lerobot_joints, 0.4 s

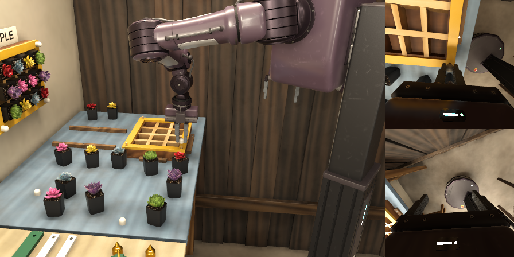R joints -29 6 10 141 24 -114 41, 277 -304 972, 0 0 -100, -93 -36 0, 110. L joints 77 33 -104 97 -70 -13 -83, 433 127 885, 0 0 -100, -82 -57 0, 17. Torso joints 831. Base. Camera -311 974 1411, 58 -71 -40, -77 -64 2
{"right_j1.pos": -29.3, "right_j2.pos": 5.9, "right_j3.pos": 9.8, "right_j4.pos": 140.8, "right_j5.pos": 24.3, "right_j6.pos": -114.1, "right_j7.pos": 40.7, "right_grip.pos": 100, "left_j1.pos": 77.1, "left_j2.pos": 33.3, "left_j3.pos": -104.4, "left_j4.pos": 96.7, "left_j5.pos": -69.7, "left_j6.pos": -13.1, "left_j7.pos": -82.9, "left_grip.pos": 15, "t1.pos": 830.6, "forward.pos": 0.0, "left.pos": 0.0, "turn_left.pos": 0.0}

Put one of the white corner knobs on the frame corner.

{"right_j1.pos": -29.3, "right_j2.pos": 5.9, "right_j3.pos": 9.8, "right_j4.pos": 140.8, "right_j5.pos": 24.3, "right_j6.pos": -114.1, "right_j7.pos": 40.7, "right_grip.pos": 100, "left_j1.pos": 77.2, "left_j2.pos": 33.7, "left_j3.pos": -104.5, "left_j4.pos": 97.0, "left_j5.pos": -69.6, "left_j6.pos": -13.2, "left_j7.pos": -82.9, "left_grip.pos": 0, "t1.pos": 830.6, "forward.pos": 0.1, "left.pos": 0.1, "turn_left.pos": 0.0}
